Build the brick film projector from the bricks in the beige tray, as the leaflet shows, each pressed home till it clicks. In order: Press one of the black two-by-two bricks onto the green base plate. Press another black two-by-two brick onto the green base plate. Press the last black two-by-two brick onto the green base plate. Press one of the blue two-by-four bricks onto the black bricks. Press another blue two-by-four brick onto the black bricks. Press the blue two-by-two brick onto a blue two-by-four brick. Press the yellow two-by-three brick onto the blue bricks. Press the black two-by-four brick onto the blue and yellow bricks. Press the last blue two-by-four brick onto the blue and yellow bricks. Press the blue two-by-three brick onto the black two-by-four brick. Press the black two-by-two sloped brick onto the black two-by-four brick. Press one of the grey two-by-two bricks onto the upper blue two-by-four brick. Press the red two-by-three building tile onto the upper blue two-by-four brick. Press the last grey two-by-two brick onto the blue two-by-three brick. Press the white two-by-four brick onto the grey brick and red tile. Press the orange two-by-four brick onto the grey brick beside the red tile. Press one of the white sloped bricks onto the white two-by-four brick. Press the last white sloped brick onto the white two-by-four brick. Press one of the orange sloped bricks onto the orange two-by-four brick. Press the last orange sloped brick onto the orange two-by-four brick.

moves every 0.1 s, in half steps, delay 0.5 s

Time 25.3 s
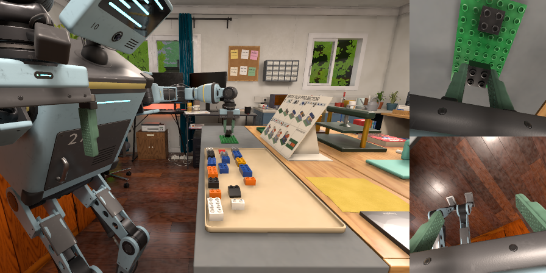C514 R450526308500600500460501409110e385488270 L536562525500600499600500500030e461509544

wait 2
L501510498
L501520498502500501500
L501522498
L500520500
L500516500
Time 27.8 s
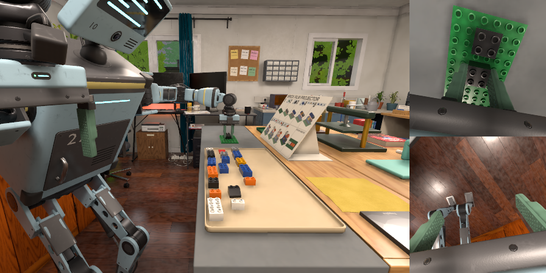C514 R450526308500600501460501409110e385488270 L536570528500600500600500500030e461509544

hold
L500484500
L500468497
L497456485
L493454467
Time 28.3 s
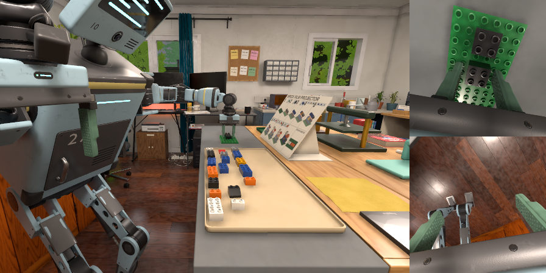C514 R450526308500600500460500409110e385488270 L536570528500600501600500500045e461509544

L488470434
L482490407
L478500393
L479502391
L480502390499500502500
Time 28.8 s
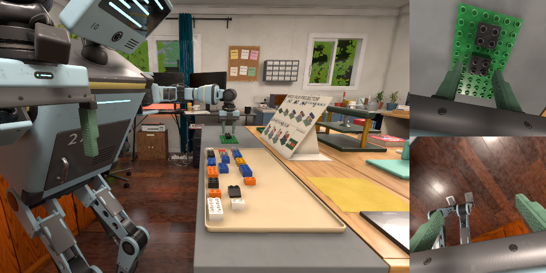C514 R450526308500600500460500409110e385488270 L536561525500600500600500501045e461508545

L479502391
L478500393
L478500393
Re502500501 L479500391e559488460
L479502391
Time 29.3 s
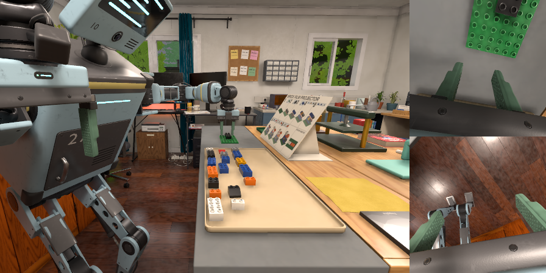C514 R450526308500600500460500409110e385488270 L530560494500600501600500501045e468507542

L480500393
L478504393
L479500394e566486433
L479500391500502500500e565482424
L479500391
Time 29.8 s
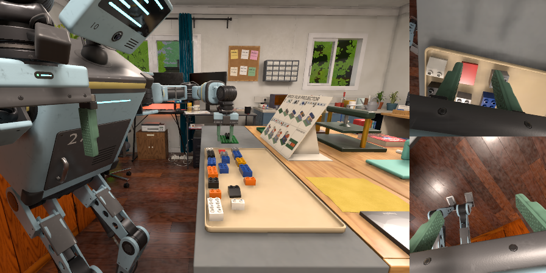C514 R451526308500600500460500409110e385488270 L525560467500600500600500501045e483505532

L479502391
L480502393
L480500393
L479500391e538490395
L479502391e530490391
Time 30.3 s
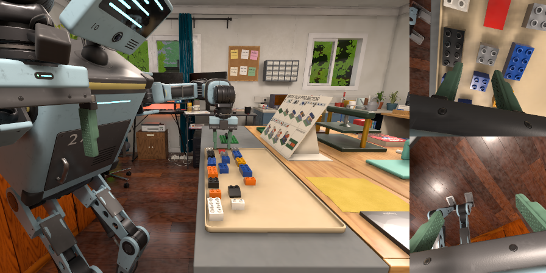C514 R450526308500600500460500409110e385489270 L519561438500600501600500500045e501502512

L479502394e522498395
L480502400e514498399
L483502412
L488504429
L490506451
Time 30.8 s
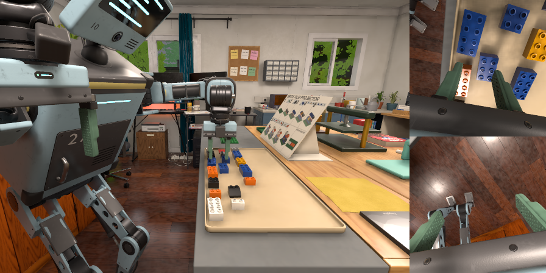C514 R451526308500600500460500409110e385488270 L513561408500600501600500500045e513500484

L494502469
L498500486
L501500496
hold
hold
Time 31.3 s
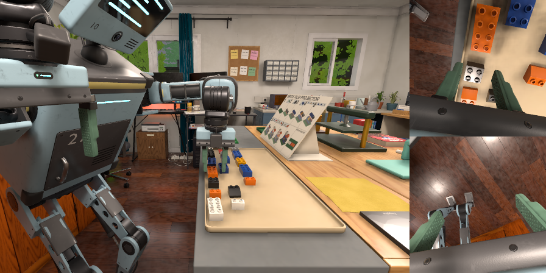C514 R451526308500600500460500409110e385489270 L509562385500600500600500500045e515501463

L498512499
L500526497
L500532497
L500528500
L500520500
L500512500
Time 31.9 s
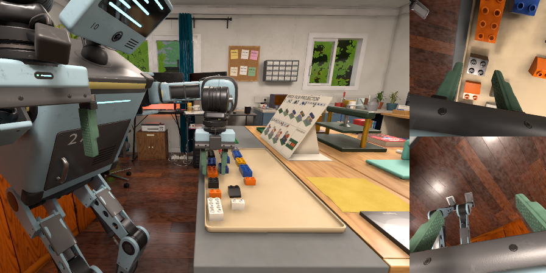C514 R450526308500600500460500409110e385489270 L509563384500600500600500500045e515502461

L500504500
hold
L500500500500498500460
L500500500500498500460
L500500500500500500460
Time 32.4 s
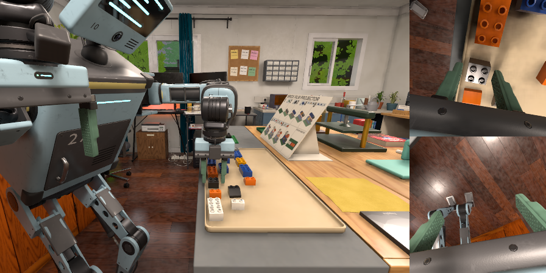C514 R450526308500600500460500409110e385489270 L509569384500600500600500500045e515505460

L500500500500500500469
hold
hold
L500488500
L500472503
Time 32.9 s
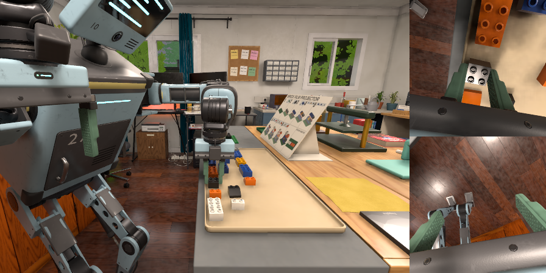C514 R450526308500600500460500409110e385489270 L509569384500600500600500500030e515505460

L501456508e500472510
L504450518e499468520
L513460551e499476556
L518480586e497490587
L520494603e492500603
L522500604e485504606
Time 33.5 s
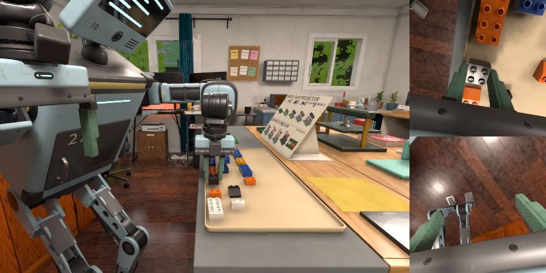C514 R451526308500600500460500409110e385489270 L509564385500600500600500501030e515502461

L522500601e479506601
L522500601e472504600
L520502603e465506595
L522498601e459504593
L522502601e454508586
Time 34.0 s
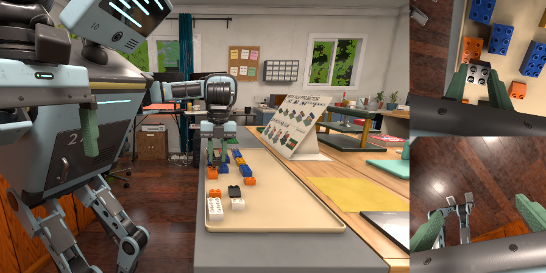C514 R451526308500600500460501409110e385488270 L513559406500600500600500501030e513500484

L522500601e449510584
L522498601500500500500e444508581
L520502603
L520502603
L523500600
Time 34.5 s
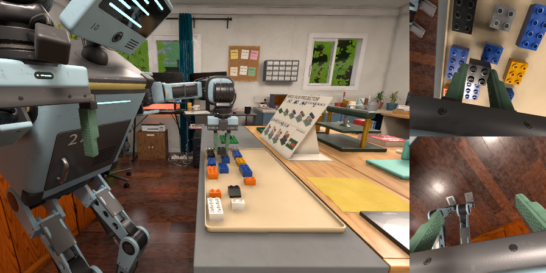C514 R450526308500600500460501409110e385489270 L519559434500600500600500501030e503502510

L523500600500500500500
L523500603
L523500603
L522500601
L522502601
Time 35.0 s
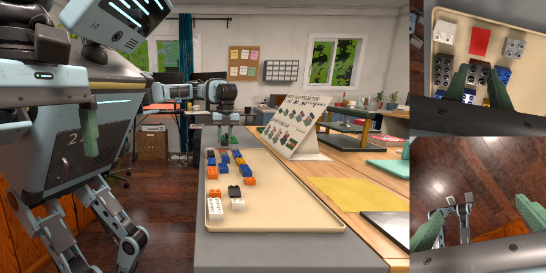C514 R450526308500600501460501409110e385489270 L525559462500600500600500500030e486505529

L522506601
L521508599
L520508590
L516510576e480506509
L514510560e488508506
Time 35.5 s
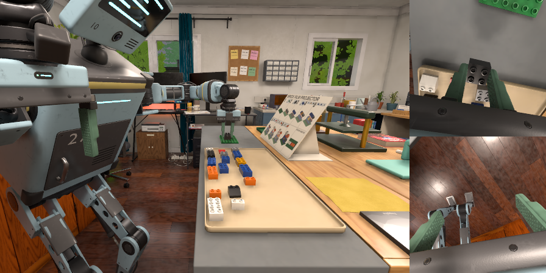C514 R450526308500600501460501409110e385489270 L532559493499600499600501500030e472507540

L510510539e492506504
Re497492500 L505508522
Re496492499 Le497502500
L500502503
hold
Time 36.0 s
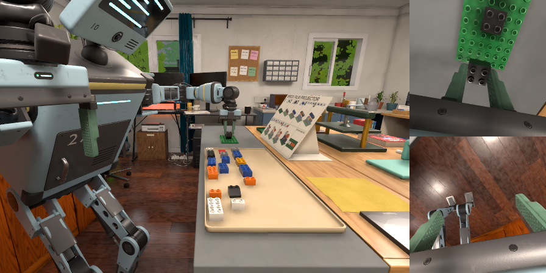C514 R450526308500600500460500409110e385489270 L536562514499600500600501500030e465508543

hold
L500510500
L501518498
L501520498501500498500
L500518500
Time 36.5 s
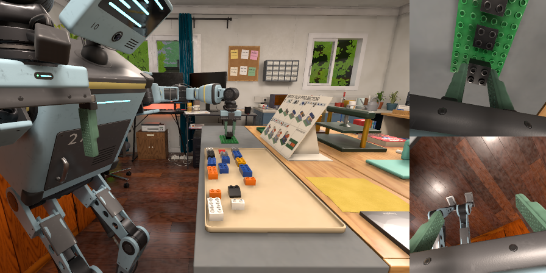C514 R450526308500600500460500409110e385488270 L537562516500600500600500500030e464509543

L500514500
L500512500
L500510500
L500508500
L500504500
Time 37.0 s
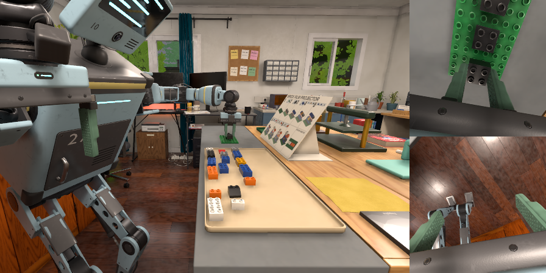C514 R451526308500600500460500409110e385488270 L537567516500600501600500500030e464509543

hold
hold
L500512500
L499520502
L499522502
L498524503
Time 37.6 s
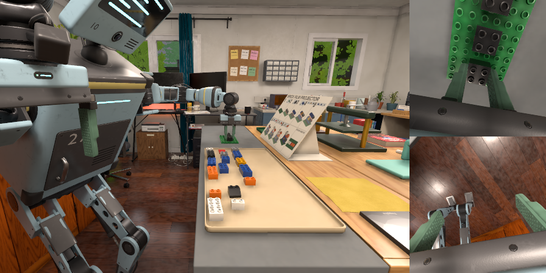C514 R450526308500600500460500409110e385488270 L537569516500600501600500500030e464509543

L498526503
hold
hold
L499512502
L500502500499500502515
L500498500
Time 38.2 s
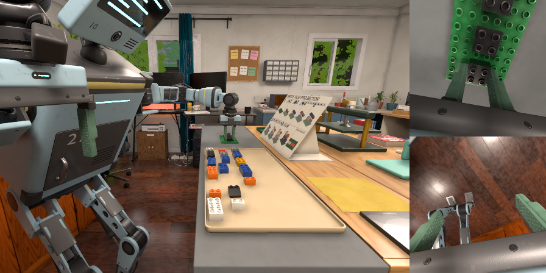C514 R450526308500600501460501409110e385488270 L537569516501600501600499500030e465509543

hold
hold
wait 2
L500486500
L500470497
L501460486500498500500
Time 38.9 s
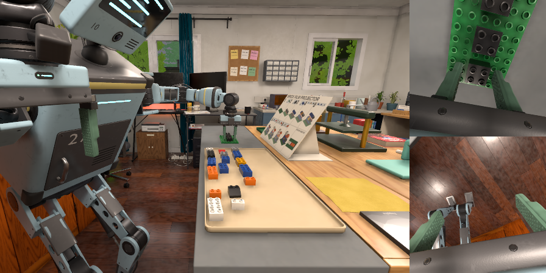C514 R450526308500600500460501409110e385488270 L537569516500600500600500500045e464509543

L501458470
L500472439
L500492410
L498502399
L500502398
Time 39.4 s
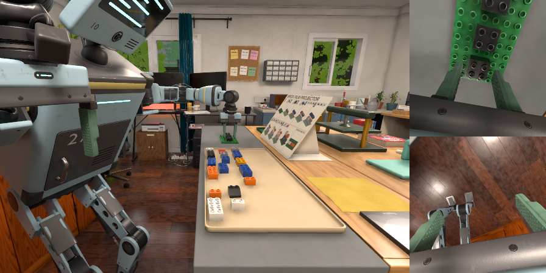C514 R450526308500600500460500409110e385488270 L537564515500600500600500501045e465508543

L498502399
L498502399500498500500
L500502398e558488459
L501502399e560482453
L501502402e557488448
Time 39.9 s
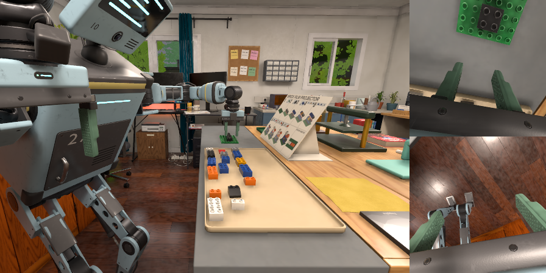C514 R450526308500600500460500409110e385488270 L537560489500600500600500501045e474507538

L499502405
L499502418
L499506433
L500506454
L500504472500498500500
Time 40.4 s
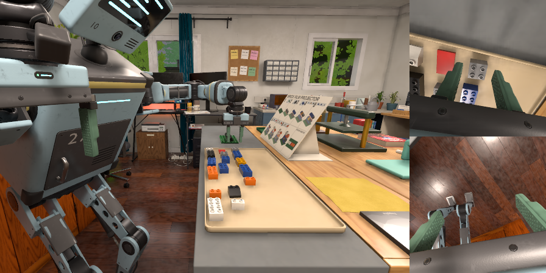C514 R450526308500600500460500409110e385488270 L537561464500600501600500502045e490504526

L498502486
hold
hold
hold
L502514501
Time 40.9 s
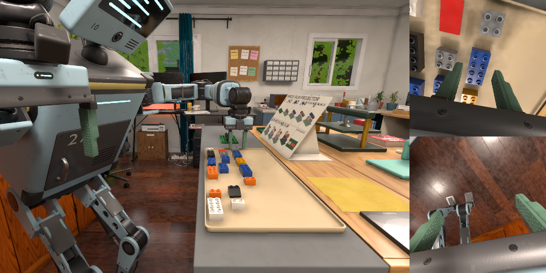C514 R451526308500600500460500409110e385488270 L537562448500600500600500503045e499504516

L502528501
L502532501
L502530501
L499522502
L500512500
hold
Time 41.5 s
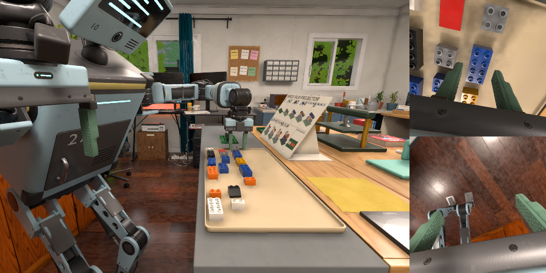C514 R450526308500600500460500409110e385488270 L537565448500600501600500503045e499505515

hold
L500500500500500500460
L500500500500500500460
L500500500500500500460
hold
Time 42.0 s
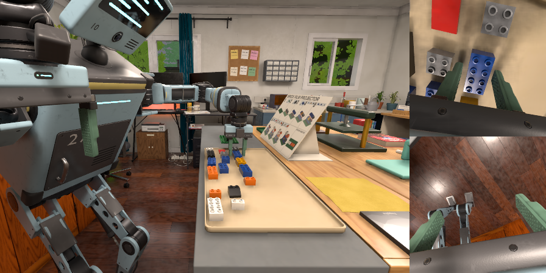C514 R450526308500600500460500409110e385488270 L537570448500600500600500503045e499507515

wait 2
L500488500
L499472502500502500500e498484503
L499456507
L501448518
L500462551
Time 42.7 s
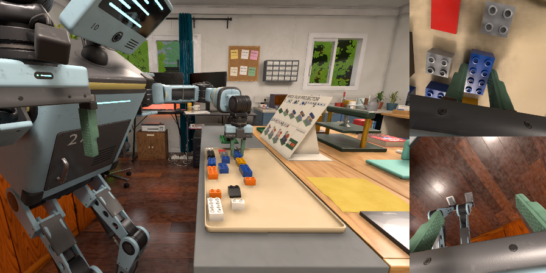C514 R450526308500600500460500409110e385488270 L537570448500600500600500503030e499507515

L500482587
L500494602
L499498604
L500500602
L500502602500502500500
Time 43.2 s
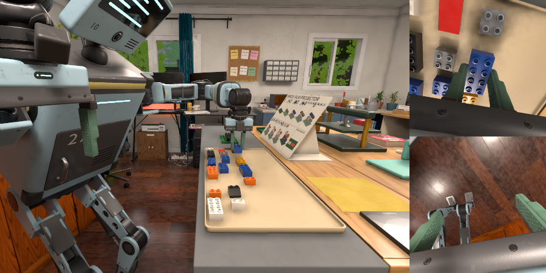C514 R450526308500600500460501409110e385488270 L537560451500600500600500502030e496503519

L501502605
L499502604
L499504604
L500504602
L502504604
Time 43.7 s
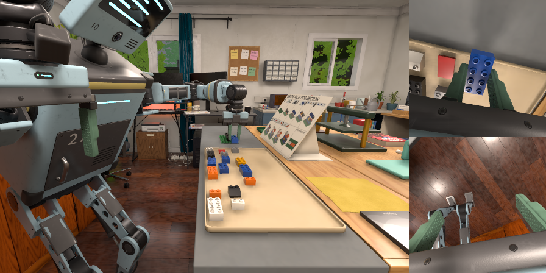C514 R450526308500600501460501409110e385488270 L537559482500600500600500502030e480506534

L502504604
Re498500499 L501504598e469510514
L501504592e475512509
L500506577
L498508560503502500500
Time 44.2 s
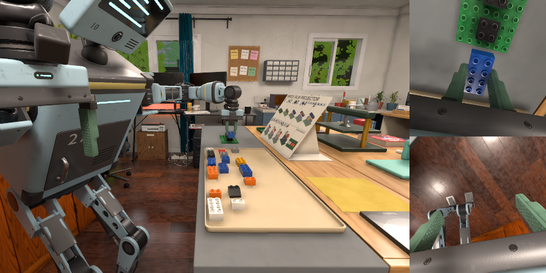C514 R450526308500600501460501409110e385488270 L537560507500600500600500501030e466508542

L500508541
L501508521
L501504508
hold
L500500500
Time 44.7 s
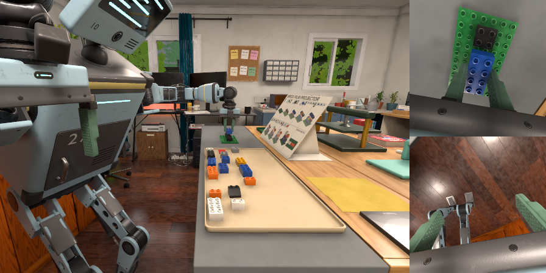C514 R450526308500600500460501409110e385488270 L537561532500600500600500501030e460509545

hold
hold
L500504500
L500508500
L500510500
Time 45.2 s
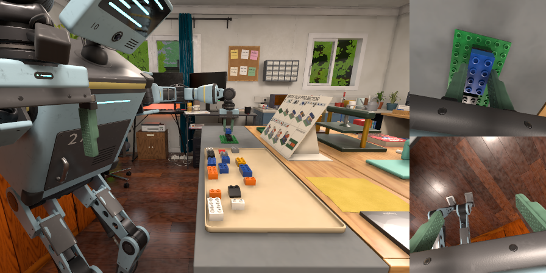C514 R450526308500600500460500409110e385488270 L537563536500600501600500500030e460509545

L500508500
hold
L500504500
hold
hold
L499514502
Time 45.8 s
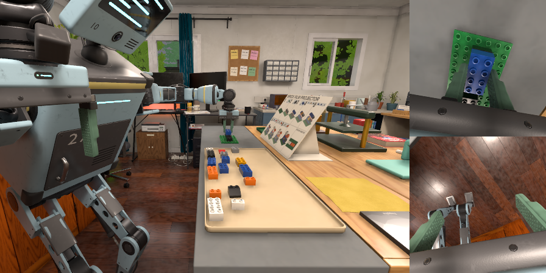C514 R450526308500600500460501409110e385488270 L537564536500600501600500500030e460509545

L499524502
L498530503
L498532503
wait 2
L499516502
L500502500499500502515
L500500500
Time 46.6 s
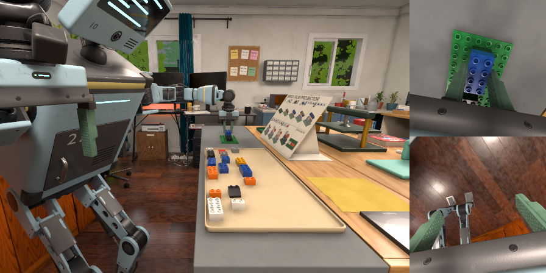C514 R450526308500600501460501409110e385488270 L537565536501600501600499500030e460509545

L498498499
hold
hold
hold
L502484501
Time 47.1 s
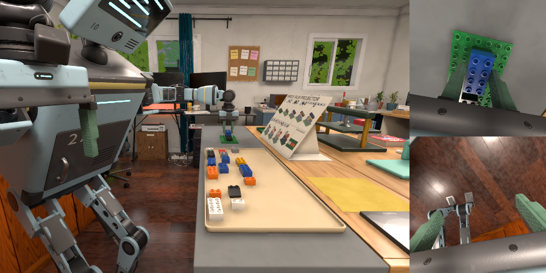C514 R451526308500600500460500409110e385488270 L537565536500600501600500500045e460509545

L500468497
L496462479
L489464456502502501500
L480476425
L475492403e502502497
